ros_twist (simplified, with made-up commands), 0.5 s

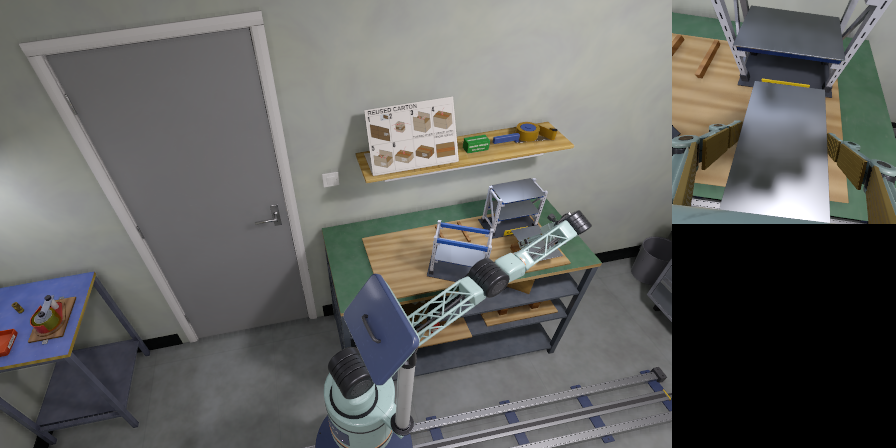R -1126 139 101, -27 -45 -85, -84 54 -2, 149. Base. Camera 530 604 1678, -47 -56 -68, -72 69 -8

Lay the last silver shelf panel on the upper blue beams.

twist: {linear: {x: -0.047, y: 0.035, z: 0.010}, angular: {x: 0.04, y: -0.14, z: -0.62}}
gripper: {position: 0.140}
cmd_vel: {linear: {x: 0.000, y: 0.000}, angular: {z: 0.000}}
